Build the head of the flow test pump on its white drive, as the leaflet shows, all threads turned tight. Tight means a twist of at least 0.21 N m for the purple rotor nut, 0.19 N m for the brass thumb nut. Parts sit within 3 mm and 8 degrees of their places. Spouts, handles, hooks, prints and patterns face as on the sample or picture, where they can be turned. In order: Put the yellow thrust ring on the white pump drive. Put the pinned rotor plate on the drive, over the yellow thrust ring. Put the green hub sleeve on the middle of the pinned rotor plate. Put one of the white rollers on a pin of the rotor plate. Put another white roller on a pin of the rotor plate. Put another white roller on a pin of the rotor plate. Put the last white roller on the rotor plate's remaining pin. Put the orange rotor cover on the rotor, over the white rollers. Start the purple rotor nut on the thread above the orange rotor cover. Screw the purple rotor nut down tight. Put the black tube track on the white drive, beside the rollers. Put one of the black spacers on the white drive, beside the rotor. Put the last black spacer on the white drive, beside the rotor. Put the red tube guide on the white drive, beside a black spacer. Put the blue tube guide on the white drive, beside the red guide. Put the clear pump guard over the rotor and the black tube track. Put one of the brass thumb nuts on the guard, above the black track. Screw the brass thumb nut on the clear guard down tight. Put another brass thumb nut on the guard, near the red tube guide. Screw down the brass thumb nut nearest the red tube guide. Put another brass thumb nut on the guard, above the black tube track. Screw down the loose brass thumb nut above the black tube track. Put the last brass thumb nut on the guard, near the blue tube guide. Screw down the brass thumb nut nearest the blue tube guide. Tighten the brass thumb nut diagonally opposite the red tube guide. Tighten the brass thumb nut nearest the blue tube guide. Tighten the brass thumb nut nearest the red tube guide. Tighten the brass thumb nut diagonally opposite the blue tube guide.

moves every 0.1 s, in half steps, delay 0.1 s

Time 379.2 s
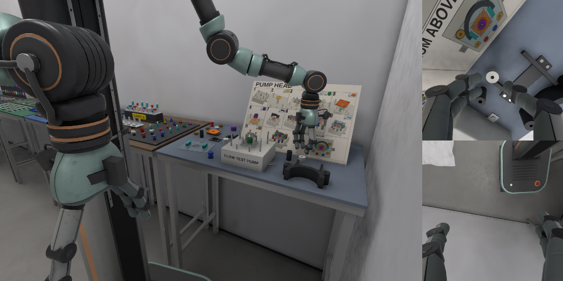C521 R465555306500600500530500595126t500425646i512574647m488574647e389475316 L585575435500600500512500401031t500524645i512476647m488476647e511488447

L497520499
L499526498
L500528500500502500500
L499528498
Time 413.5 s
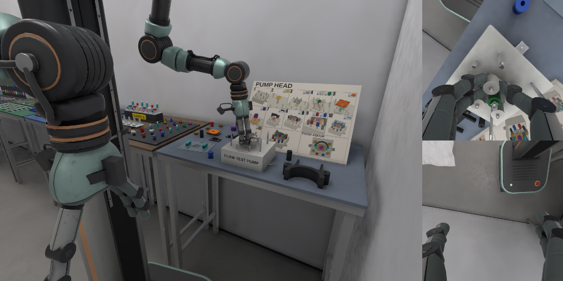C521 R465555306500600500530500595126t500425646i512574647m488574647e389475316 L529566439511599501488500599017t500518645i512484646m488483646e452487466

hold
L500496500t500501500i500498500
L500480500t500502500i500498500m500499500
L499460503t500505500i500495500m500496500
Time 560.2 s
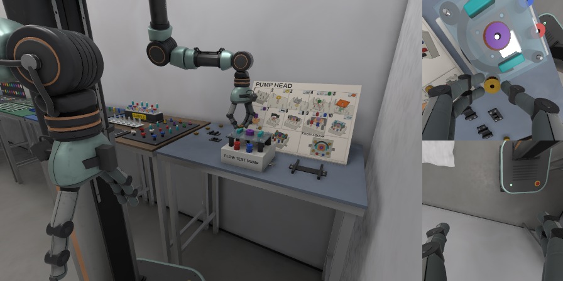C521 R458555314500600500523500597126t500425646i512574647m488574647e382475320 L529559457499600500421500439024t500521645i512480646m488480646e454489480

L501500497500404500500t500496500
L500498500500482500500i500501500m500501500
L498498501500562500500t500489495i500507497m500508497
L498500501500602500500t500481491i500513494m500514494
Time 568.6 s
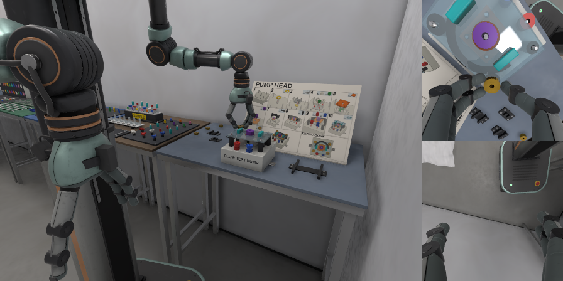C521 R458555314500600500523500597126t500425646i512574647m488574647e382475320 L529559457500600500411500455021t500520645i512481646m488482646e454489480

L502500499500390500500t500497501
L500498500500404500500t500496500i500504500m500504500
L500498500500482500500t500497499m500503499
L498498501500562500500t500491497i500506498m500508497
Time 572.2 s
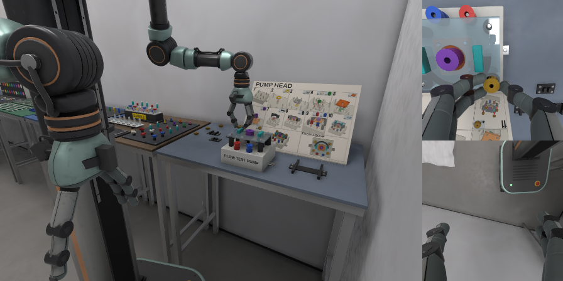C521 R458555314500600500523500597126t500425646i512574647m488574647e382475320 L529559458500600500419500559019t500519645i512482646m488483646e454489480

hold
L500498500500472500500t500501500i500498500m500498500
L500500500500432500500t500502500m500498500
L499500498500410500500i500498500
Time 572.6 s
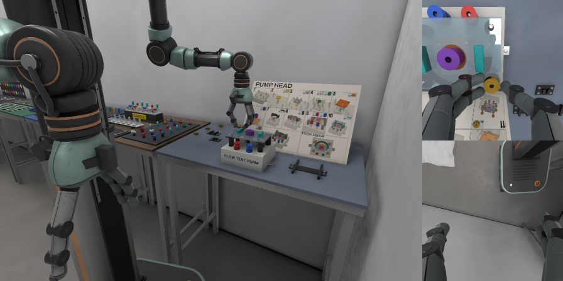C521 R458555314500600500523500597126t500425646i512574647m488574647e382475320 L529559458500600500411500546023t500521645i512480646m488481646e454489480

L499498498500402500500
L499498498500404500500m500499500
L499498498500406500500
L499500498500404500500
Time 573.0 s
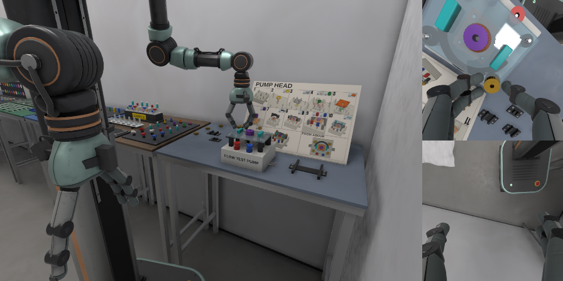C521 R458555314500600500523500597126t500425646i512574647m488574647e382475320 L529559457499600500403499476026t500522645i512479646m488479646e454489480

L499500498500402500500t500499500i500501500m500501500
L500498500500404500500t500495500i500505500m500504500
L502498499500406500500
L500498500500464500500t500495500i500505500m500504500
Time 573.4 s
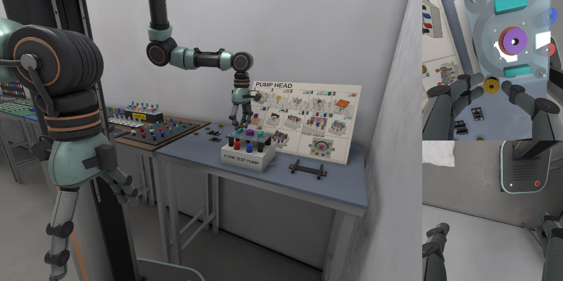C521 R458555314500600500523500597126t500425646i512574647m488574647e382475320 L529559457499600500443499418021t500519645i512481646m488481646e454489480

L498500501502546499500t500499500i500501500m500500501
L498500501502596499500t500492497i500505498m500505498
L498500501500608500500t500484493i500511496m500511496
L499498503500610500500t500480491i500513495m500514494
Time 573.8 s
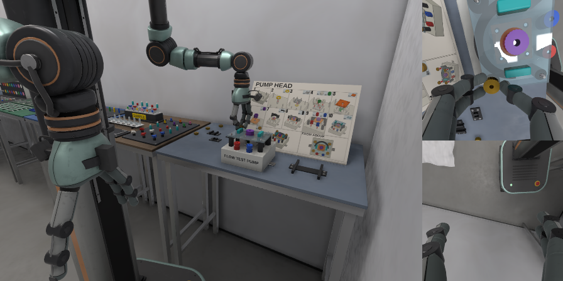C521 R458555314500600500523500597126t500425646i512574647m488574647e382475320 L529559457500600500419500442017t500517645i512484646m488483646e454490480

L500498504500612500500t500486494i500510496m500511496
L500498504500610500500t500494498i500504499m500504499
L500498504500608500500t500501500i500499500m500499500
L499498503500544500500t500502500i500497500m500498500
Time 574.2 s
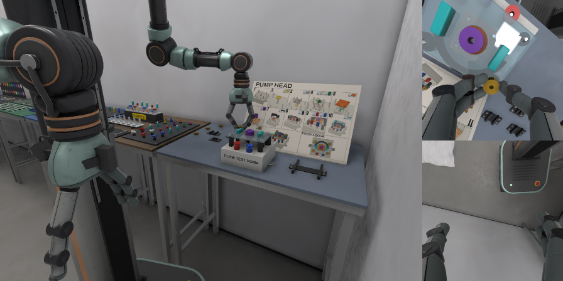C521 R458555314500600500523500597126t500425646i512574647m488574647e382475320 L529559457500600500402500519016t500517645i512485646m488483646e454489480

L501498502500460500500t500503500i500497500m500497500
L500498500500406500500i500497500m500497500
L499498498500390500500t500502500
L499500498500390500500t500502500i500498500
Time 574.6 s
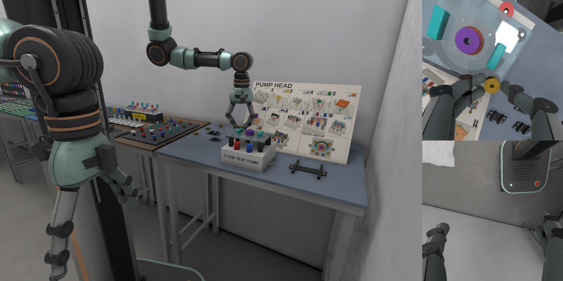C521 R458555314500600500523500597126t500425646i512574647m488574647e382475320 L529559457500600500401500487023t500520645i512481646m488480646e454489480

L501500497500392500500t500499500i500501500m500501500
L501498497500390500500t500495500i500504500m500504500
L499498498500394500500
L500498500500454500500t500496500i500504500m500504500
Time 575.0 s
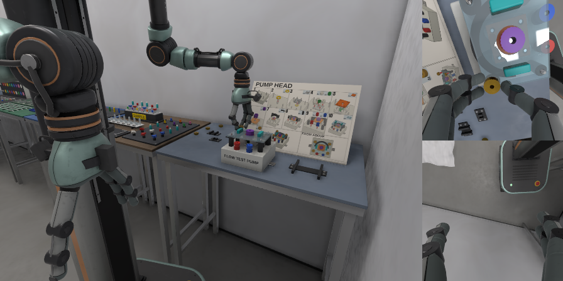C521 R458555314500600500523500597126t500425646i512574647m488574647e382475320 L529559457499600500441500419020t500519645i512482646m488482646e454489480

L500500500500544500500t500494498i500504499m500504499
L498500501500596500500t500483493i500512496m500511496
L499500503500610500500t500479490i500515494m500514494
L499498503500608500500t500485493i500511496m500510496
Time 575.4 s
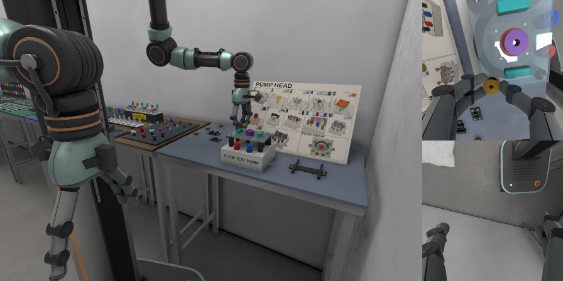C521 R458555314500600500523500597126t500425646i512574647m488574647e382475320 L529559457499600500418499443014t500516645i512485646m488485646e454490480

L499498503499608498500t500487495i500509497m500509497
L502498503499612498500t500494498i500504499m500504499
L502498503500608500500t500501500i500499500m500499500
L501498502500578500500t500501500i500499500m500498500
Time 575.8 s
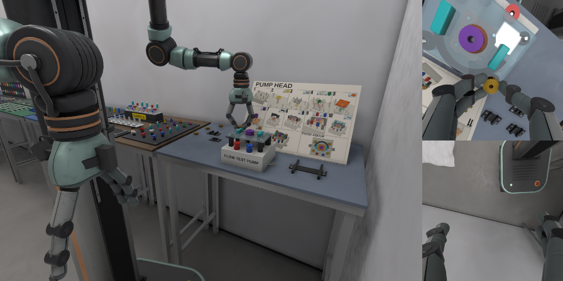C521 R458555314500600500523500597126t500425646i512574647m488574647e382475320 L529559458500600500402500520015t500517645i512484646m488486645e454489481

L501498497500534500500t500502499i500499499m500496500
Lt500503499i500498499m500496500
hold
Lm500499500
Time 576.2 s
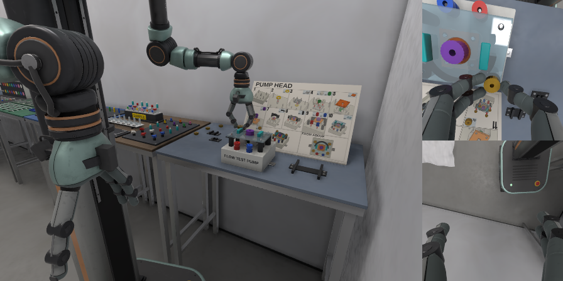C521 R458555314500600500523500597126t500425646i512574647m488574647e382475320 L529559458500600500410500543022t500520645i512481646m488482646e454489480

L498486501t500501500m500499500
L498468501t500503501i500497501m500497501
L494462526500494500500t500504501i500496501m500495501
L488466560500486500500
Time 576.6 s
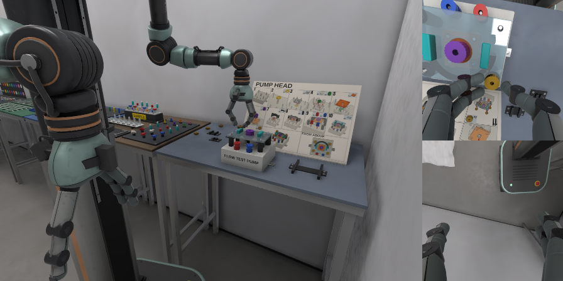C521 R458555314500600500523500597126t500425646i512574647m488574647e382475320 L529555458500600500410500543026t500522645i512479646m488479646e454487485

L485478587500482500500
L482490601498478501500
L482498605498476501500t500501500i500499500
L482500605500476500500
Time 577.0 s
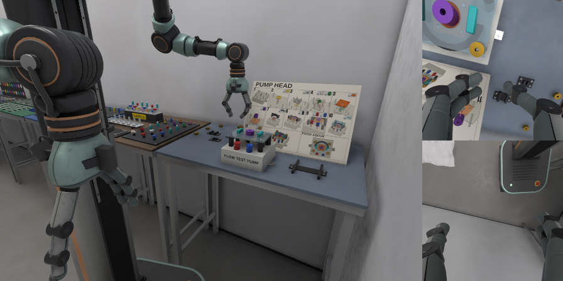C521 R458555314500600500523500597126t500425646i512574647m488574647e382475320 L526551477500600500404500529031t500525646i512477647m488476646e457467510

L483504602500476500500
L484508600500478500500
L484516600500478500500
L483526602500478500500
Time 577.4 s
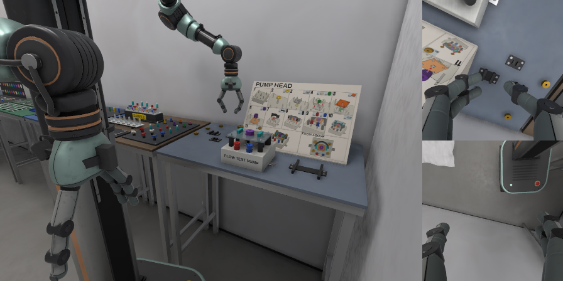C521 R458555314500600500523500597126t500425646i512574647m488574647e382475320 L522553499500600500401500512032t500525646i512476647m488476647e463446524

L483536598502478499500
L482542593502480499500
L485544590500480500500
L486546591500480500500
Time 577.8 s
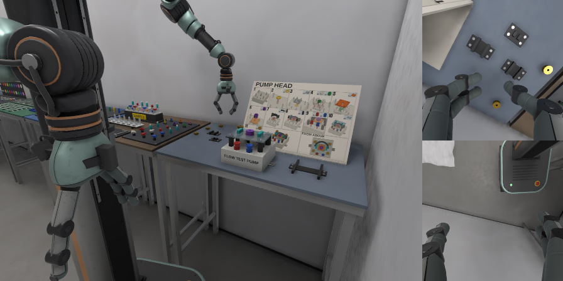C521 R458555314500600500523500597126t500425646i512574647m488574647e382475320 L518561521500600500400500496032t500525646i512476647m488476647e461448523

L483550591502480499500
L484548588503480501500
L487542577503482501500
L488534560502486499500
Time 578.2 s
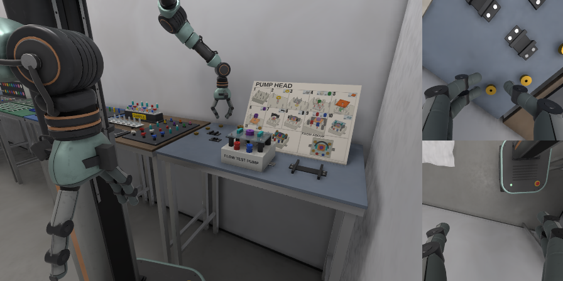C521 R458555314500600500523500597126t500425646i512574647m488574647e382475320 L515572540499600500402499481032t500525646i512476647m488476647e463461516

L490518536502492499500
L496506514
hold
hold
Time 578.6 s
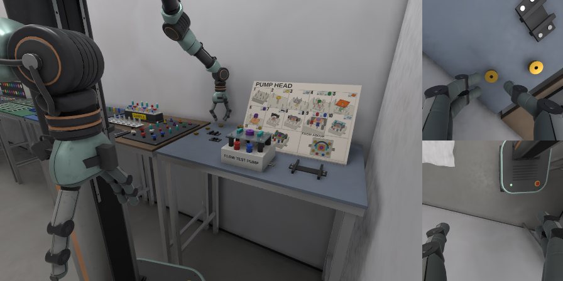C521 R458555314500600500523500597126t500425646i512574647m488574647e382475320 L513576547500600500403500476032t500525646i512476647m488476647e465464513

hold
hold
L500508500
L500518500
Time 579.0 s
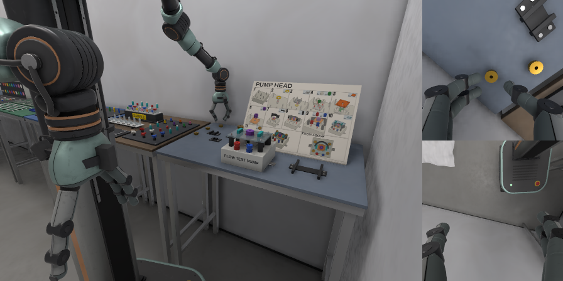C521 R458555314500600500523500597126t500425646i512574647m488574647e382475320 L513576547500600500403500476032t500525646i512476647m488476647e465465513

L499526498
L499528498
L501526497
L501520497t500496500i500505500m500504500
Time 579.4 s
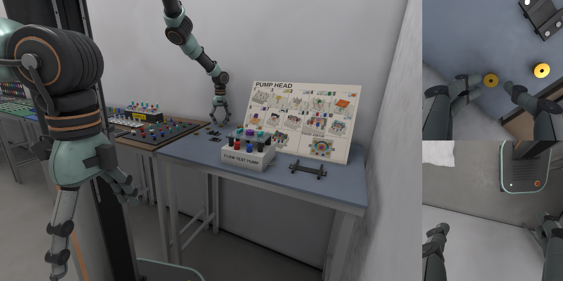C521 R458555314500600500523500597126t500425646i512574647m488574647e382475320 L513582547500600500403500476032t500525646i512476647m488476647e470470508

L500510500t500488500i500512500m500511500
L499504498t500496499i500503499m500503499
Lt500498500i500503500m500502500
Lt500499500i500501500m500501500
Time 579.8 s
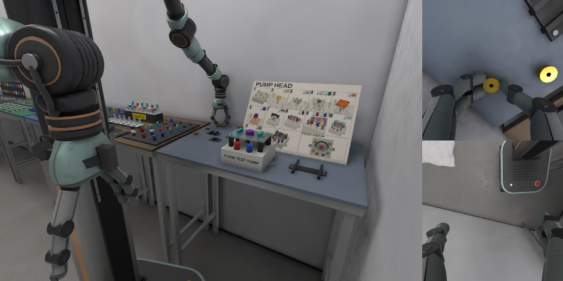C521 R458555314500600500523500597126t500425646i512574647m488574647e382475320 L513585547500600500403500476019t500519645i512482646m488482646e472472506

Lt500494499i500505499m500504499
Lt500490497i500508498m500507498
Lt500489496i500509497m500508497
hold
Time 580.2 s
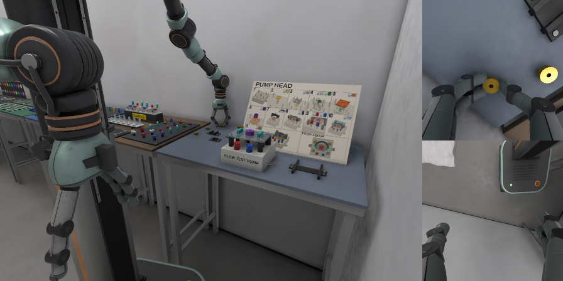C521 R458555314500600500523500597126t500425646i512574647m488574647e382475320 L513585547500600500403500476015t500516645i512484646m488484646e472472506

Lm500508498
hold
L499496498
hold
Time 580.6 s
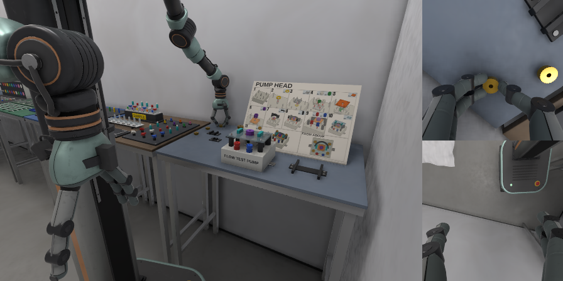C521 R458555314500600500523500597126t500425646i512574647m488574647e382475320 L513585547500600500403500476014t500516645i512484646m488484646e472471506

hold
hold
L500482496
L501466486500502500500
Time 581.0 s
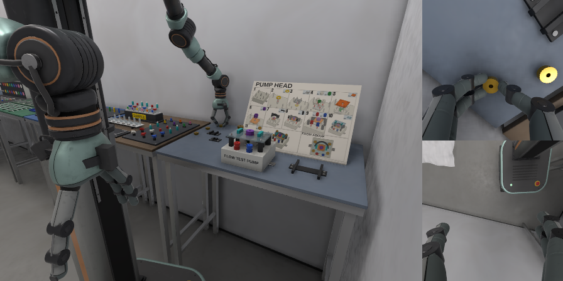C521 R458555314500600500523500597126t500425646i512574647m488574647e382475320 L514583546500600500403500476014t500516645i512484646m488484646e470470507

L499464459500506500500
L501468430500512500500
L501470409498516501500
L503470401498516501500
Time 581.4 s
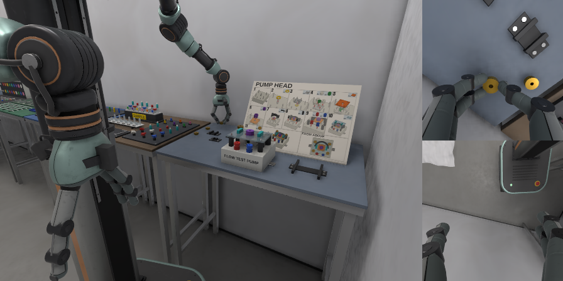C521 R458555315500600500523500597126t500425646i512574647m488574647e382475320 L514576533500600500401500484014t500516645i512484646m488484646e460463514

L505468400500516500500
L504468403500518500500
L503468401498518501500
L503468401497516499500
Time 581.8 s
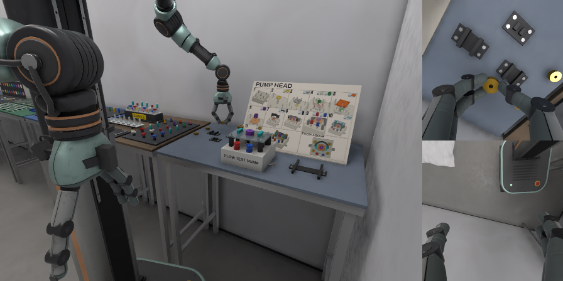C521 R458555314500600500523500597126t500425646i512574647m488574647e382475320 L515570512499600501400499497014t500516645i512484646m488484646e455459516

L504468403499516498500
L505468400500518500500
L505468400498518501500
L504470403498516501500
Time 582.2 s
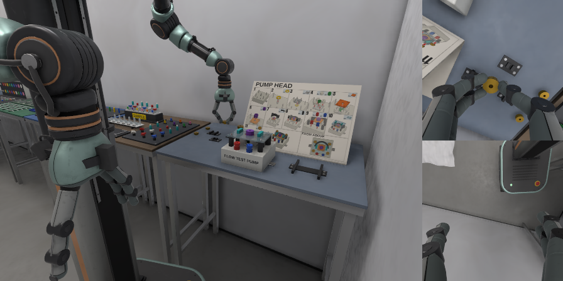C521 R458555314500600500523500597126t500425646i512574647m488574647e382475320 L516563491500600500400500510014t500516645i512484646m488484646e452464513

L502470404500516500500
L503470401500518500500
L503474401500518500500
L504476399500518500500
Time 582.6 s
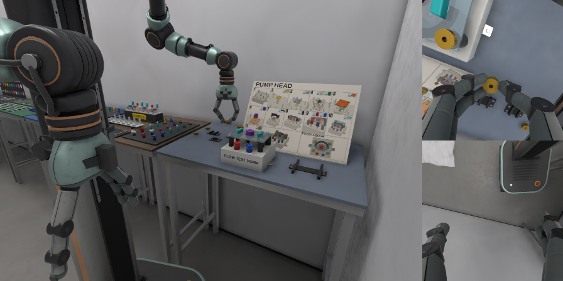C521 R458555314500600500523500597126t500425646i512574647m488574647e382475320 L517557470500600500403500522014t500516645i512484646m488484646e447476499

L504480399500518500500
L503482401500518500500
L502486407498516501500
L502490416498514501500
